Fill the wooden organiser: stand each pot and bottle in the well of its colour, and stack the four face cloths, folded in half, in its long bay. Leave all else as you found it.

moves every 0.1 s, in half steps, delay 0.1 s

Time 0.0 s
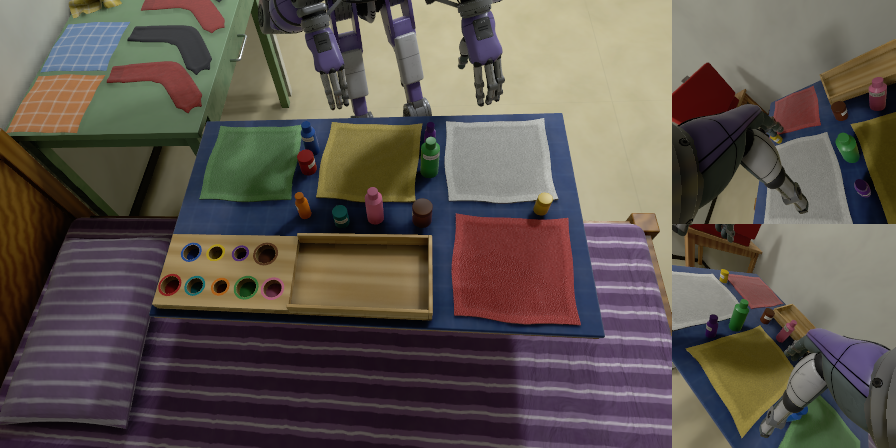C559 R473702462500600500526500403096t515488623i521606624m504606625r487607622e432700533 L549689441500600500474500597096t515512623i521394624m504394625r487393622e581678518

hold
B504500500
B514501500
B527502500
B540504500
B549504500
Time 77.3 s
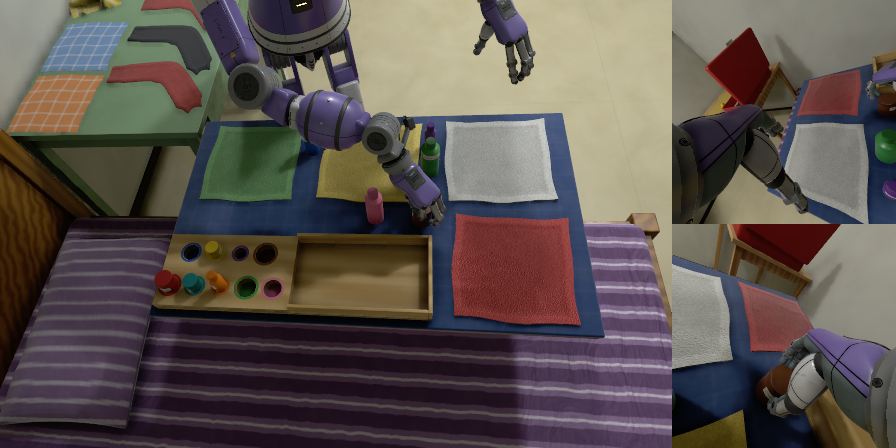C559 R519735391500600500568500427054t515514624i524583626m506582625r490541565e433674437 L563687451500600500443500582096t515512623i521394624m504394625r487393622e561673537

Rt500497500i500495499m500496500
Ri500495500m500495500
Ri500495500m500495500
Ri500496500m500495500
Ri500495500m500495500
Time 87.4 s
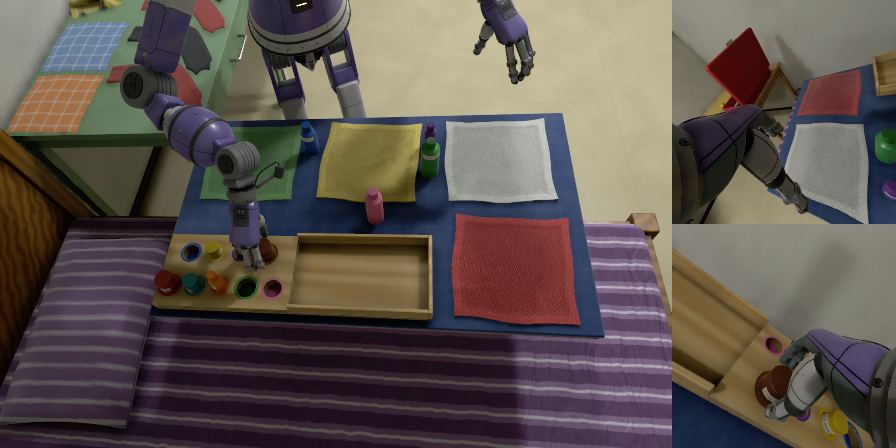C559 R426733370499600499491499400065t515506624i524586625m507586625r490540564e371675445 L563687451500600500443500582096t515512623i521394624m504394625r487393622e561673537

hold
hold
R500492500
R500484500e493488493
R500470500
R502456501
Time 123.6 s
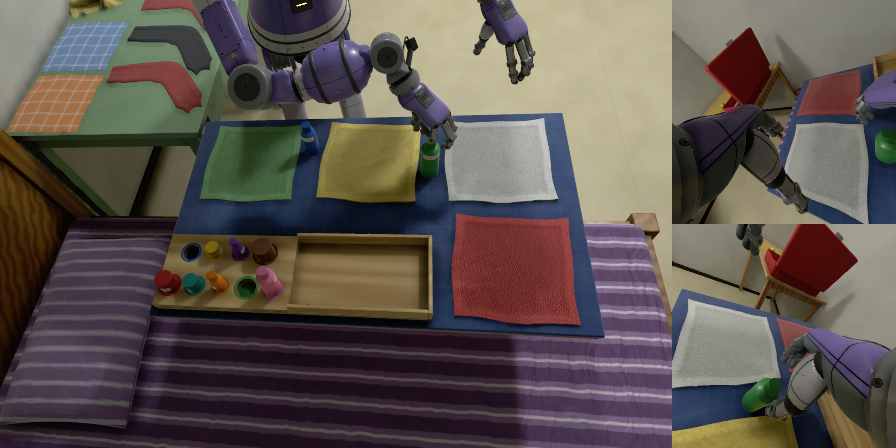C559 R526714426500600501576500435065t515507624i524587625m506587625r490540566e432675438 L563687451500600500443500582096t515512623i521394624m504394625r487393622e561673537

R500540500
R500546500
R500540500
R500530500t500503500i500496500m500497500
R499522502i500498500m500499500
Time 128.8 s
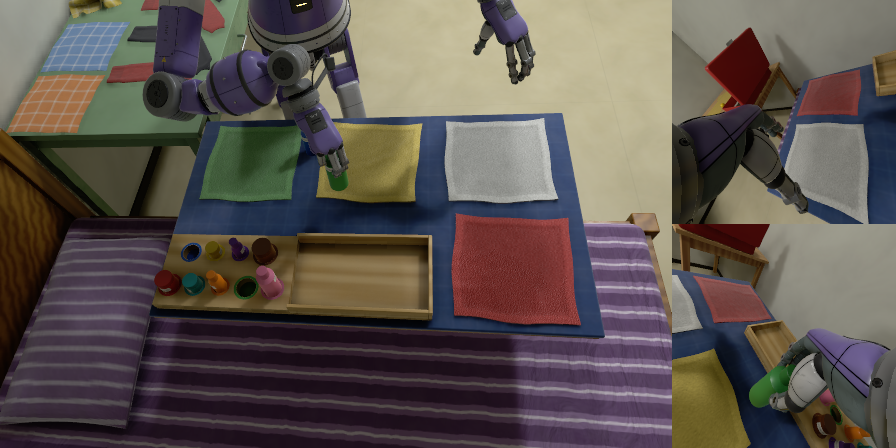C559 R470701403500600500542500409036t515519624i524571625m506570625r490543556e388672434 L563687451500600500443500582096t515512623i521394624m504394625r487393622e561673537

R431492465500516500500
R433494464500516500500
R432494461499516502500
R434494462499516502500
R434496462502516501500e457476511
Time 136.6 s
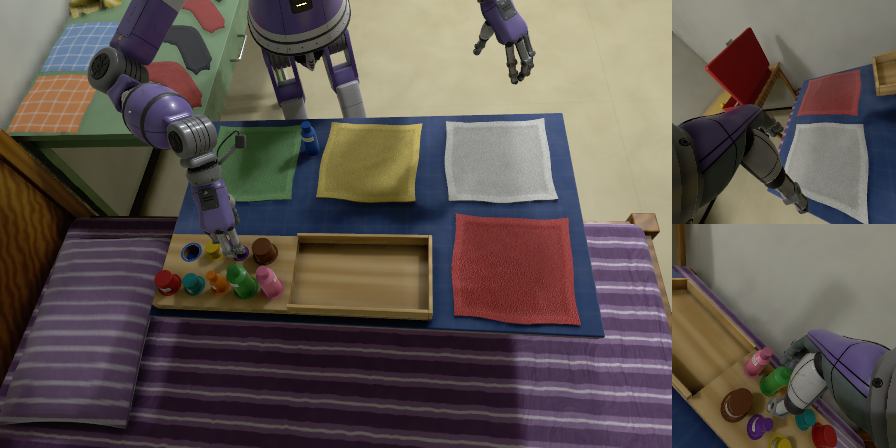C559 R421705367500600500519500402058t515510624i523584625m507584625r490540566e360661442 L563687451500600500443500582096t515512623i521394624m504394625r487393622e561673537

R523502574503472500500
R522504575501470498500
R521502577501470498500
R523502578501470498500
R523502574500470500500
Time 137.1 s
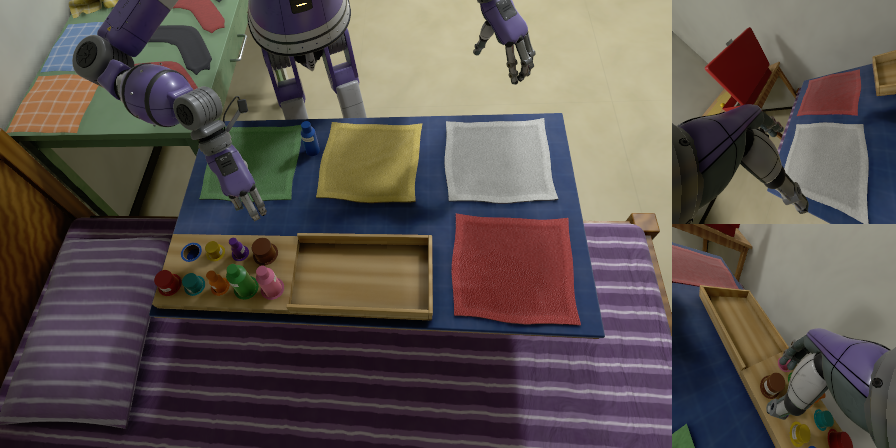C559 R428706388500600500546500411059t515510624i524583625m506583625r490540566e352658449 L563687451500600500443500582096t515512623i521394624m504394625r487393622e561673537

R522502572502470501500e482482512
R521502567502470501500
R518504557501472498500
R515506548501472498500
R516506546503470500500
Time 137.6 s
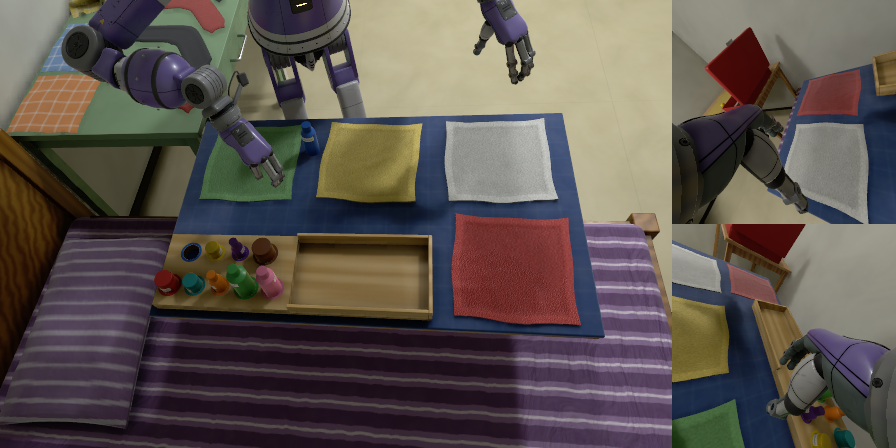C559 R434706407500600499569500427059t515510624i524583625m506583625r490540566e347654453 L563687451500600500443500582096t515512623i521394624m504394625r487393622e561673537

R516506543502470501500
R516506543500470500500
R514504542500472500500
R514506545500470500500
R514506545501470498500
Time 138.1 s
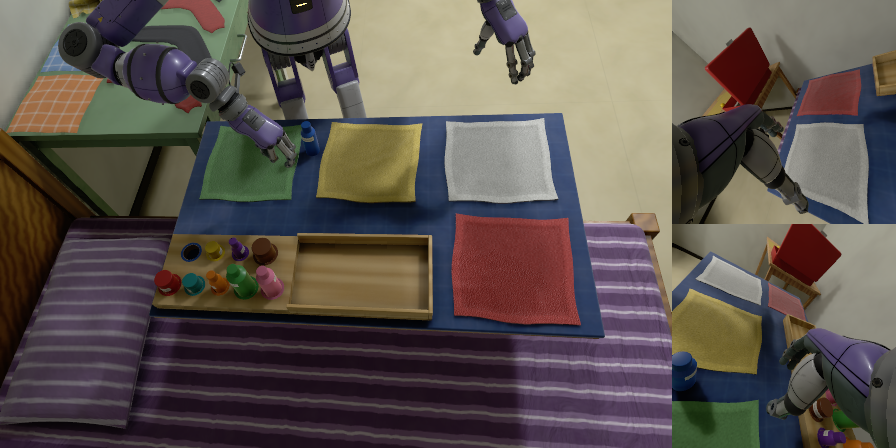C559 R438708420499600499588500452059t515510624i524583625m506583625r490540566e346653454 L563687451500600500443500582096t515512623i521394624m504394625r487393622e561673537

R514506542501472498500
R516506543502470501500
R516504543502470501500
R516504543500470500500
R514506545500470500500
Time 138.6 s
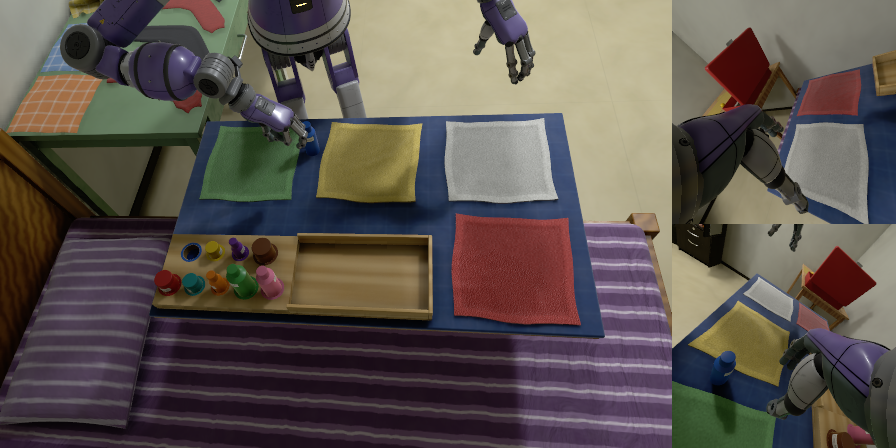C559 R442709431500600500597500476059t515510624i524583625m506583625r490540566e347654454 L563687451500600500443500582096t515512623i521394624m504394625r487393622e561673537

R516506546501470498500
R516508543500474500500
R515510541500476500500
R518510537502478501500
R520512534502480501500
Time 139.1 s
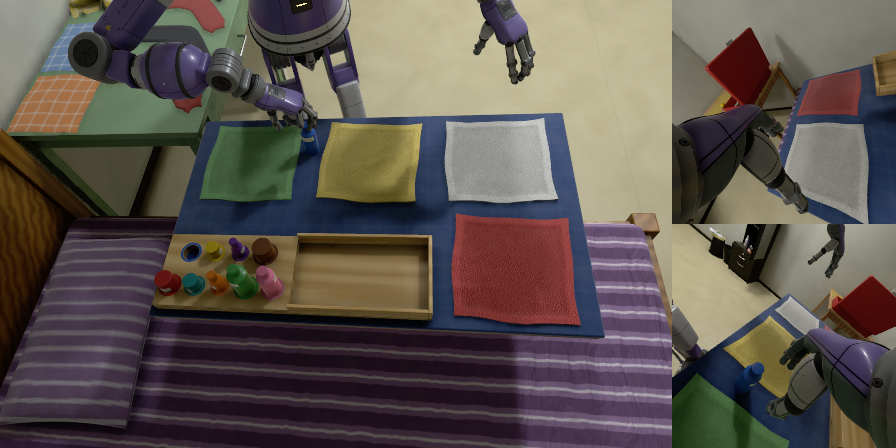C559 R447712444500600500600500505059t515510624i524583625m506583625r490540566e351659452 L563687451500600500443500582096t515512623i521394624m504394625r487393622e561673537

R518512530500484500500
R512510524500488500500
R508506516500492500500
R504504508500496500500
R502502504
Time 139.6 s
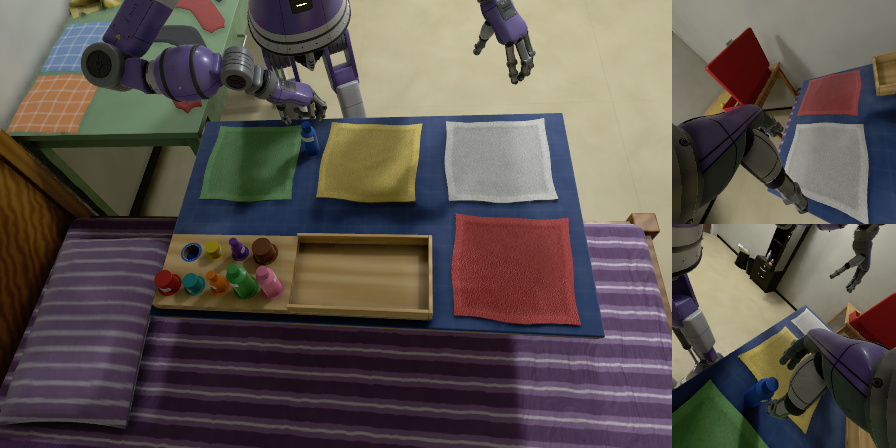C559 R450714450500600500599501517059t515510624i524583625m506583625r490540566e354663451 L563687451500600500443500582096t515512623i521394624m504394625r487393622e561673537

hold
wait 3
R502504501
R502512501
R502524501
R500532500
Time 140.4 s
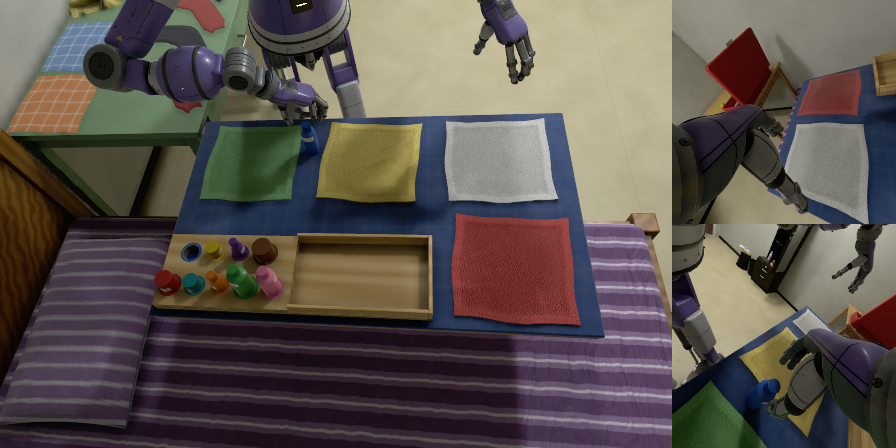C559 R451716451500600500599500517059t515510624i524583625m506583625r490540566e354664451 L563687451500600500443500582096t515512623i521394624m504394625r487393622e561673537

R500540500
R500544500
R500540500
R500530500t500503500i500497500m500497500
R500520500t500502500i500499500m500499500
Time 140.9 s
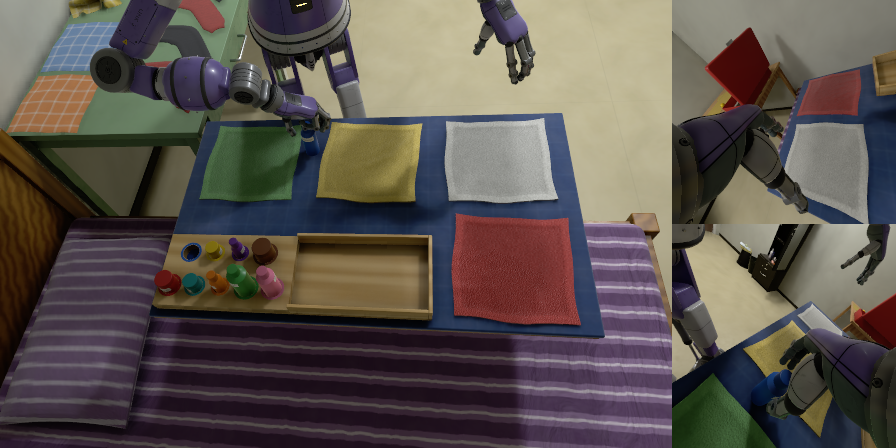C559 R451727451499600500598500517059t515510624i524583625m506583625r490540566e355668454 L563687451500600500443500582096t515512623i521394624m504394625r487393622e561673537

R500512500t500508500i500497500m500496500r500500499
Rt500503500r500499500
Rt500506500i500496500m500496500r500500499
Rt500501500i500498500m500499500r500500501
Rt500503500i500498500m500498500r500501500
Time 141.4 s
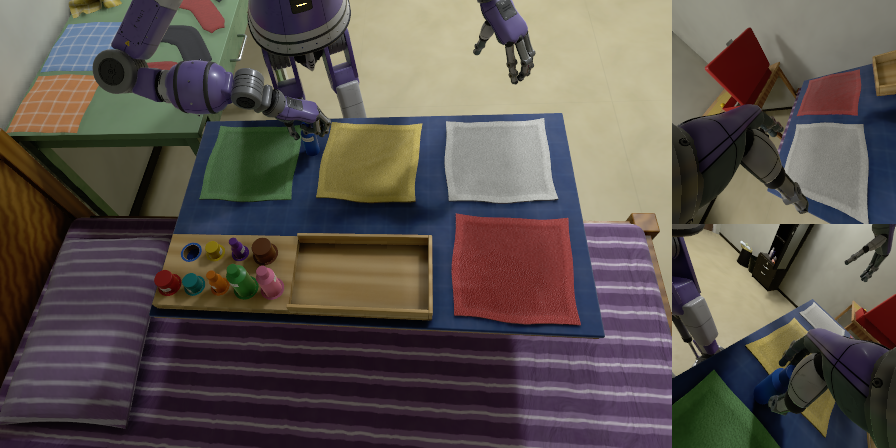C559 R451729451500600500599500517047t515517625i523579626m506578625r490540566e356669454 L563687451500600500443500582096t515512623i521394624m504394625r487393622e561673537

Ri500497500m500497500
Rt500504500i500495500m500495500
Rt500504500i500495500m500495500r500499500
Rt500504500i500495500m500495500
Rt500505500i500495500m500495500
Rt500505500i500495500m500495500
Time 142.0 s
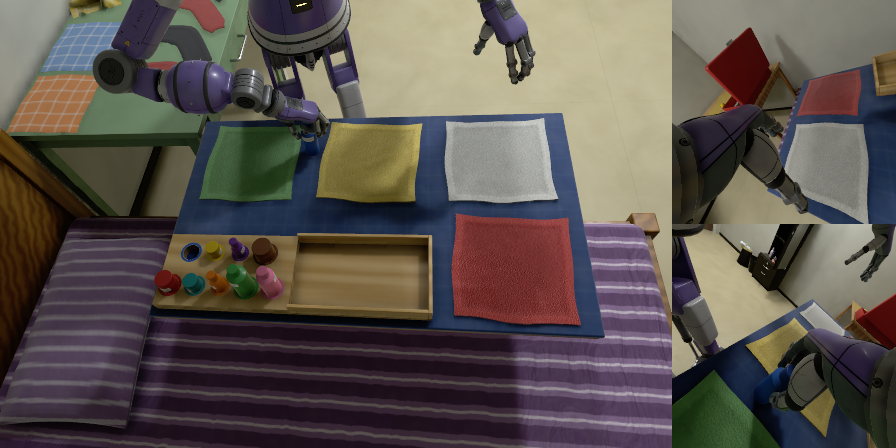C559 R451729451500600500599500517036t515521625i523572626m506572625r490540566e356669454 L563687451500600500443500582096t515512623i521394624m504394625r487393622e561673537

Rt500499500i500499500m500498500
Rt500507498i500497499m500498499
Rt501515497i499494499m500495498r500500497
Rt501520495i499492498m500493497
Rr500500497
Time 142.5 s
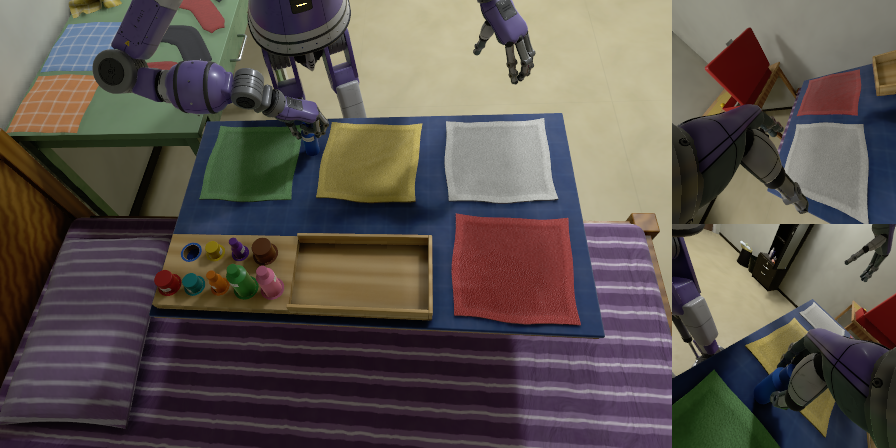C559 R451729451500600500599500517032t515523624i524570626m506569625r490540565e356669454 L563687451500600500443500582096t515512623i521394624m504394625r487393622e561673537

Ri499490497m500491497r500500497
hold
Rt502517496i499490498r500500497
hold
Rr500501497
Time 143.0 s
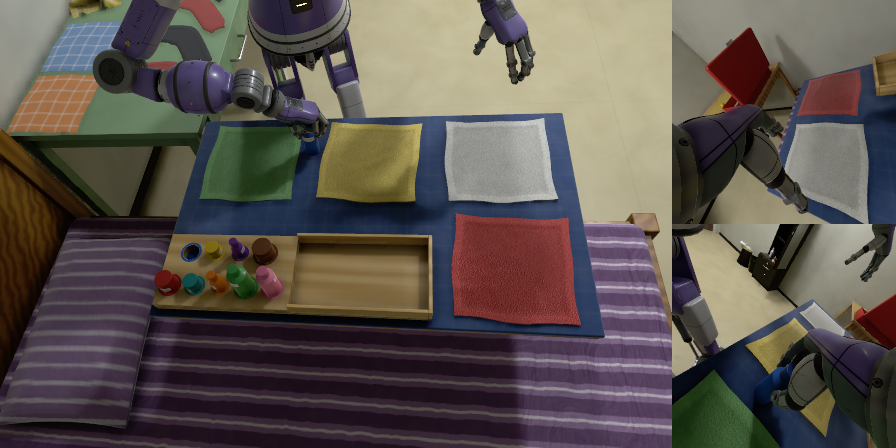C559 R451729451500600500599500517031t515524624i524570625m506569625r490540560e356669454 L563687451500600500443500582096t515512623i521394624m504394625r487393622e561673537

hold
hold
R500494500r500501499
R500484500
R500472500
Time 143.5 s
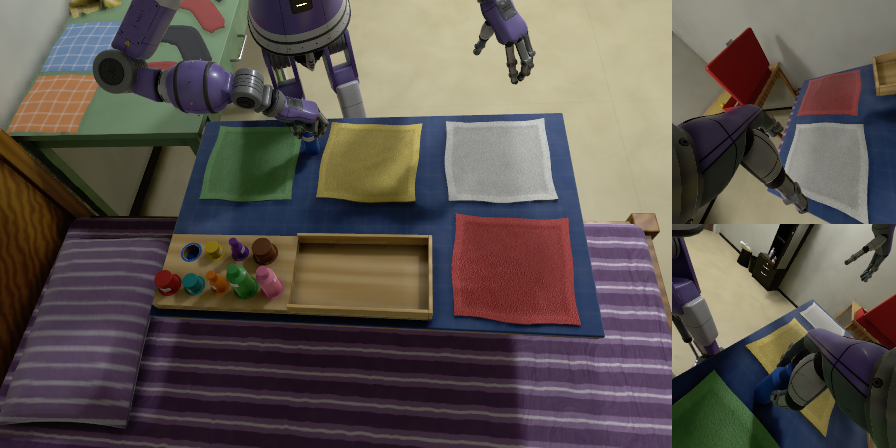C559 R451728451500600500599500517031t515523624i524570626m506569625r490541557e355668454 L563687451500600500443500582096t515512623i521394624m504394625r487393622e561673537

R497462498500502500500r500501499
R487458488500508500500
R474464478501514498500
R463478469501522498500
R455490463500526500500
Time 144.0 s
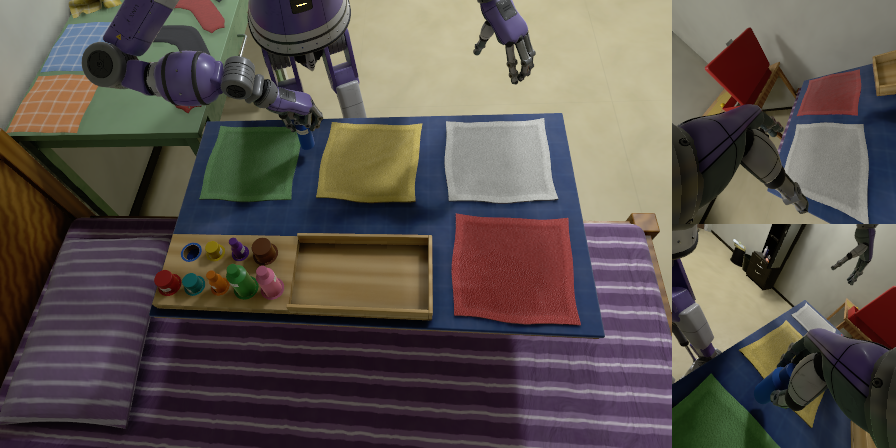C559 R447719448500600500600500509031t515523624i524570626m506569625r490543556e349660455 L563687451500600500443500582096t515512623i521394624m504394625r487393622e561673537

R450494459500528500500
R450494459500528500500
R451494462500528500500
R450492459500528500500
R450494459500528500500
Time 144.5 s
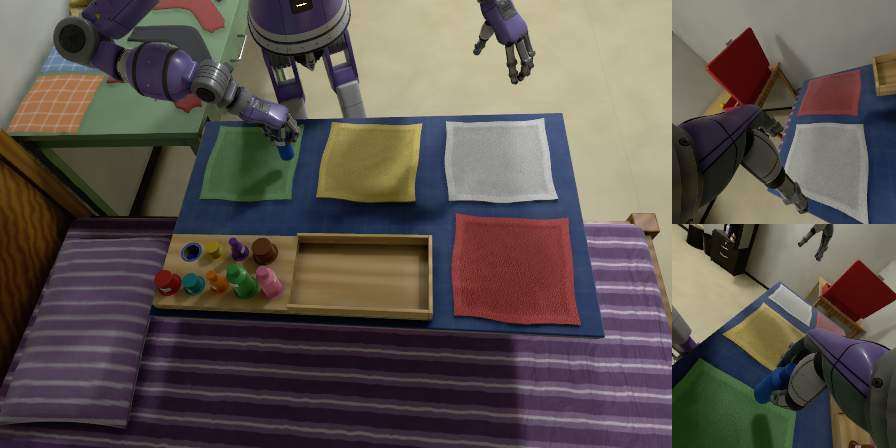C559 R435717438500600500599500485031t515523624i524570626m506569625r490543556e342650460 L563687451500600500443500582096t515512623i521394624m504394625r487393622e561673537

R453494459500528500500
R455494460500528500500
R456494461500528500500
R458494462500528500500
R458494460499528502500
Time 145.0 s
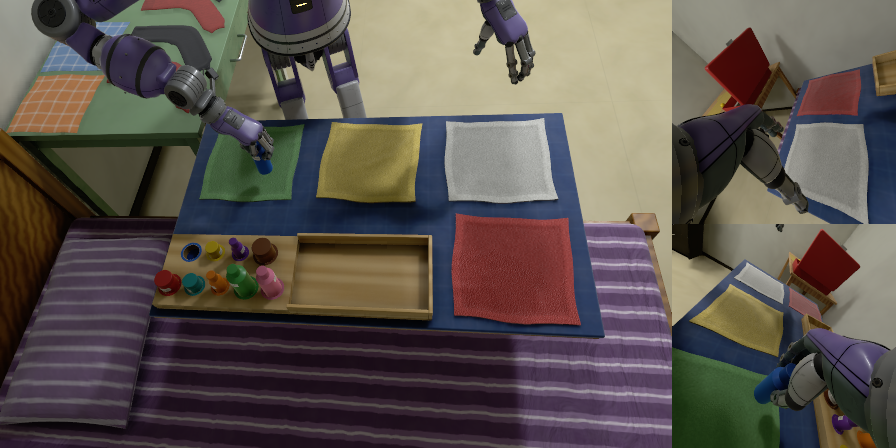C559 R422716427501600501591500459031t515523624i524570626m506569625r490543556e337639464 L563687451500600500443500582096t515512623i521394624m504394625r487393622e561673537

R458494460499528502500
R459494461500528500500
R458494462500528500500
R458494462499528502500
R459492461500528500500
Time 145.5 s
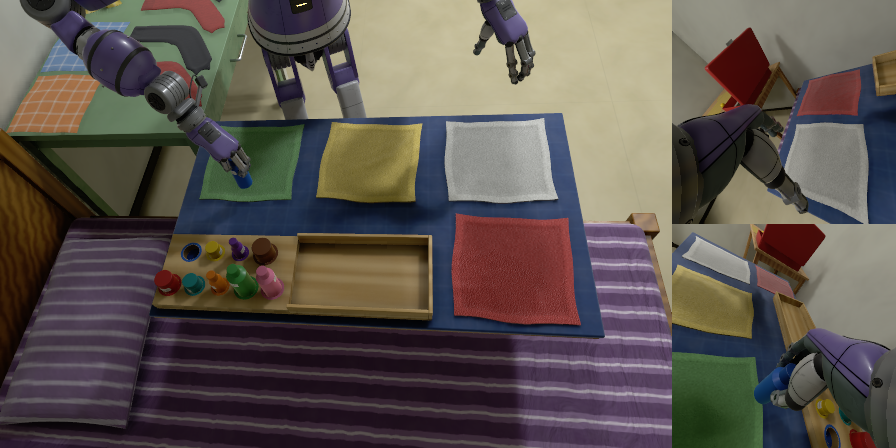C559 R409714415500600500575500434031t515523624i524570626m506569625r490543556e335631467 L563687451500600500443500582096t515512623i521394624m504394625r487393622e561673537

R458492460500528500500
R459494461497528500500
R459494461499528502500
R458494462500528500500
R458494462500528500500
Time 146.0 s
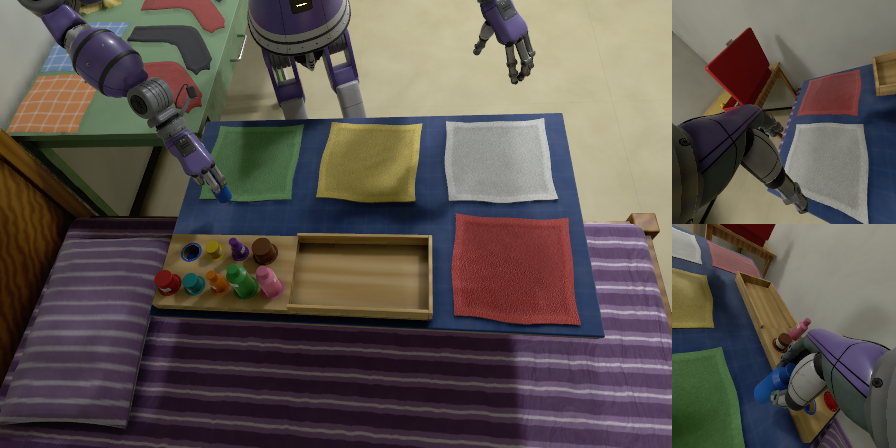C559 R399712405500600500557500418031t515523624i524570626m506569625r490543556e334628468 L563687451500600500443500582096t515512623i521394624m504394625r487393622e561673537

R459494461500528500500
R460494459499528502500
R463494456499528502500
R465496450497526500500
R470498442497524500500
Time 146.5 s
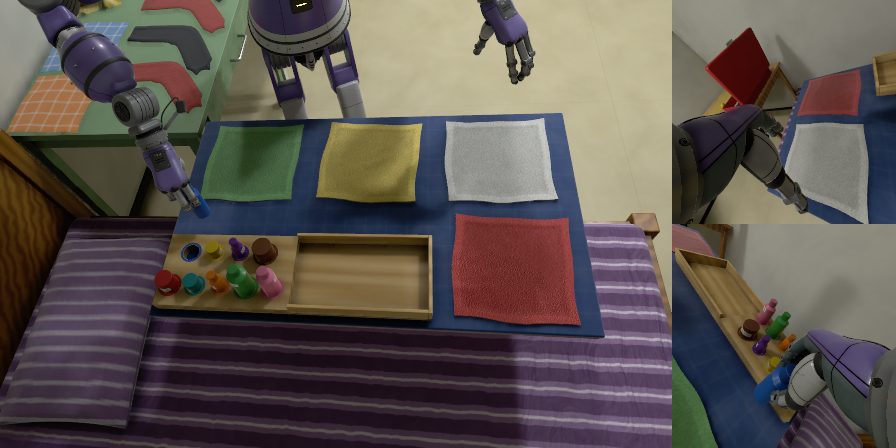C559 R387711394500600500532500405031t515523624i524570626m506569625r490543556e334628467 L563687451500600500443500582096t515512623i521394624m504394625r487393622e561673537

R476500434497524500500
R480506436497522500500t503518496m500492498r500501500
R483510446497518500500
R489522465499512502500e515528479
R496530482499506502500
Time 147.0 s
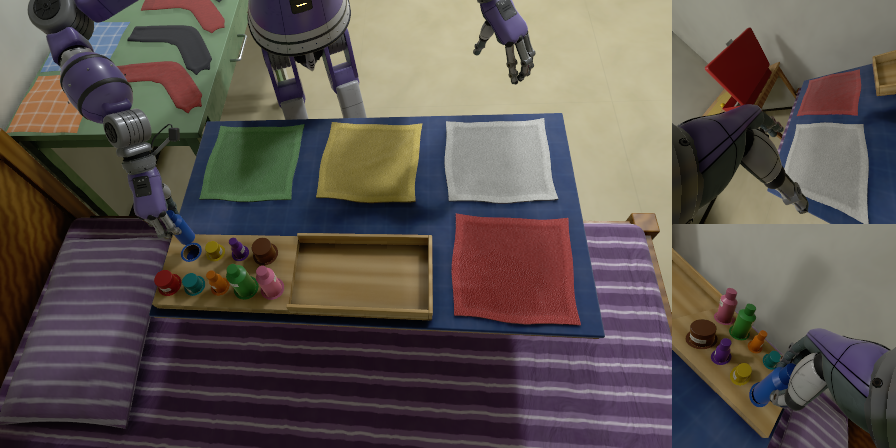C559 R380712378500600498512498401031t516523624i524570626m506569625r490543556e338639462 L563687451500600500443500582096t515512623i521394624m504394625r487393622e561673537

R500532493
R500532500
R500518500
R500510500
R499506502
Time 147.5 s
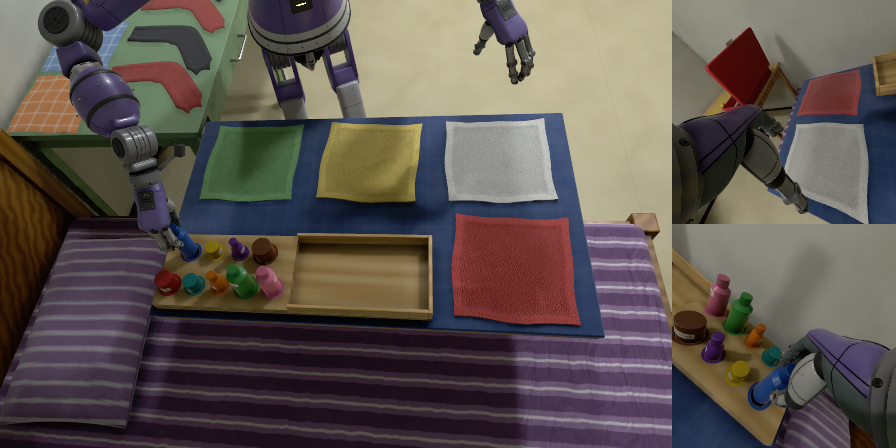C559 R380719375500600498509498400031t517523625i524570626m506569625r490543556e340644460 L562687451500600500443500582096t515512623i521394624m504394625r487393622e561673537

hold
Rt500518495i498489497m500492497
hold
hold
R498502499
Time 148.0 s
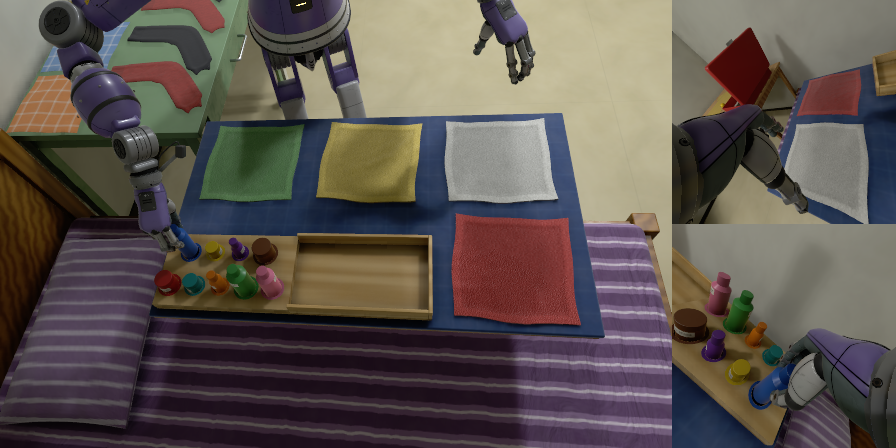C559 R380720375500600497509497400031t516523624i524569625m506569625r490543556e340644460 L563687451500600500443500582096t515512623i521394624m504394625r487393622e561673537

R498506499
R500508500
hold
R499502502
hold
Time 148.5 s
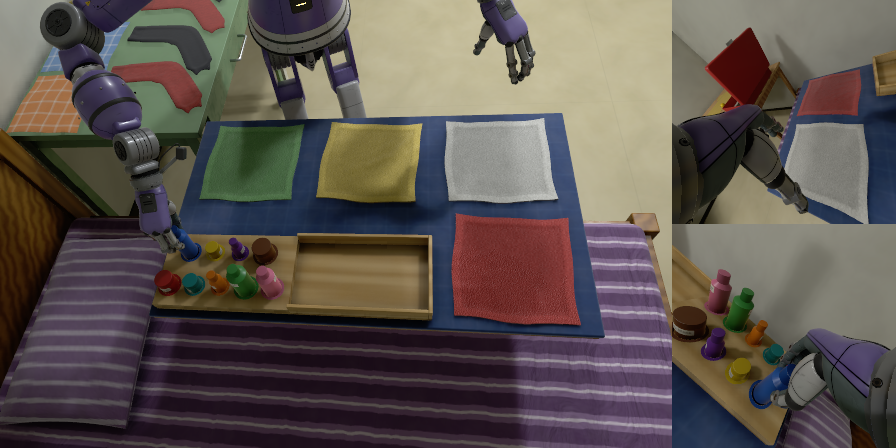C559 R379722375500600497509497400031t516523624i524569625m506569625r490543556e340645460 L563687451500600500443500582096t515512623i521394624m504394625r487393622e561673537

hold
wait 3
R501500498
R501504498
R500506500
R500508500
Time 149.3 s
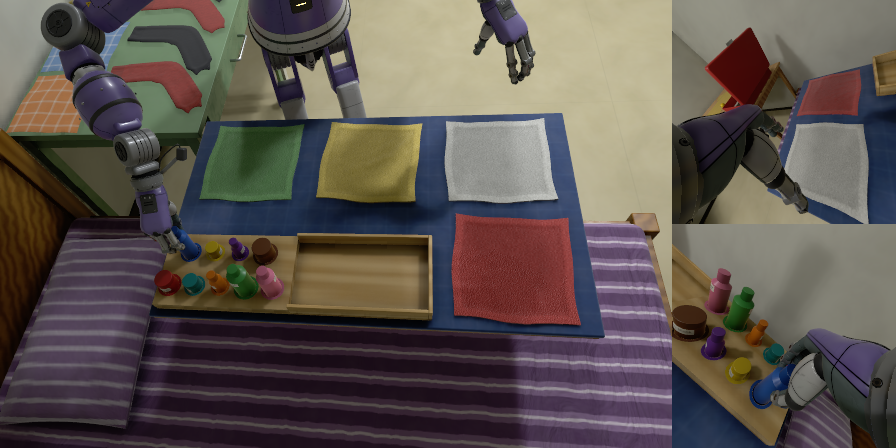C559 R379722375500600497509497400031t516523624i524569625m506569625r490543556e340645459 L563687451500600500443500582096t515512623i521394624m504394625r487393622e561673537

R500508500
hold
hold
R500500500
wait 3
R500504500
R500510500
